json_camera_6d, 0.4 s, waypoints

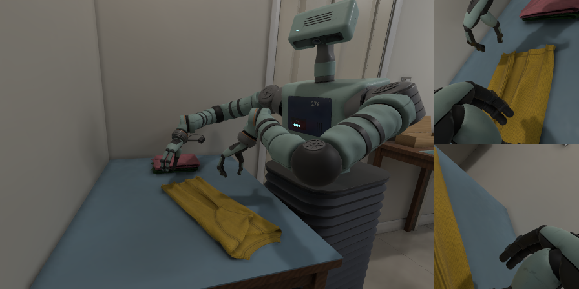R -173 87 788, -20 98 2, -30 -4 -95, 37, tips 13 14 104, 18 64 106, 4 64 105. L 51 97 738, 7 96 27, 100 -8 0, 36, tips 13 -15 105, 18 -64 105, 3 -64 105. Base. Camera 371, 4 -97 -25
{"right": {"position": [-0.173, 0.087, 0.788], "rotation": [0.934, 0.194, -0.301, -0.299, -0.038, -0.953], "gripper": 0.037, "thumb": [0.013, 0.014, 0.104], "index": [0.018, 0.064, 0.106], "middle": [0.004, 0.064, 0.105]}, "left": {"position": [0.051, 0.097, 0.738], "rotation": [-0.024, -0.272, 0.962, 0.997, -0.078, 0.003], "gripper": 0.036, "thumb": [0.013, -0.015, 0.105], "index": [0.018, -0.064, 0.105], "middle": [0.003, -0.064, 0.105]}, "base": [0.000, 0.000, 0.000]}

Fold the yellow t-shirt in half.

{"right": {"position": [-0.175, 0.109, 0.788], "rotation": [0.992, 0.087, 0.087, 0.076, 0.115, -0.990], "gripper": 0.037, "thumb": [0.013, 0.015, 0.104], "index": [0.018, 0.064, 0.106], "middle": [0.004, 0.064, 0.105]}, "left": {"position": [-0.023, 0.083, 0.808], "rotation": [0.431, -0.239, 0.870, 0.902, 0.095, -0.421], "gripper": 0.037, "thumb": [0.013, -0.014, 0.105], "index": [0.017, -0.064, 0.105], "middle": [0.003, -0.064, 0.105]}, "base": [0.000, 0.000, 0.000]}
